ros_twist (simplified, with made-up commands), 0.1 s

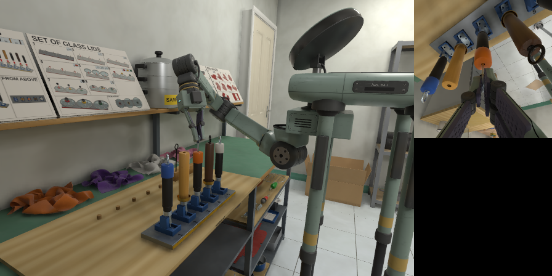R 456 306 275, -36 22 -91, -53 -85 1, 3. Base. Camera 51 986 427, 47 -86 -19, -87 -48 3

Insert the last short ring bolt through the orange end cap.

twist: {linear: {x: 0.000, y: 0.002, z: -0.062}, angular: {x: 0.00, y: 0.00, z: 0.00}}
gripper: {position: 0.000}
cmd_vel: {linear: {x: 0.000, y: 0.000}, angular: {z: 0.00}}
